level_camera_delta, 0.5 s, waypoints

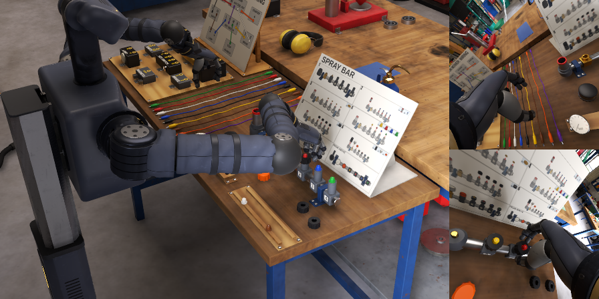R 189 1034 1515, 0 100 0, 98 0 18, 37, tips 14 20 125, 24 71 125, 6 71 126, -9 41 57, -22 41 52. L -103 923 1823, 0 100 0, -80 0 -61, 60, tips 15 -9 124, 24 -84 125, 6 -85 126, -10 -40 66, -21 -39 60. Base. Camera 1985, -3 55 84, 100 5 0

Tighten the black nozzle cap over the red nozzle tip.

R499500499500391501498t501501500i499500500m500500500r499500508l500498506 L500500500500500500499t500500500i500500500m500500500r500500500l499500499 B500500500
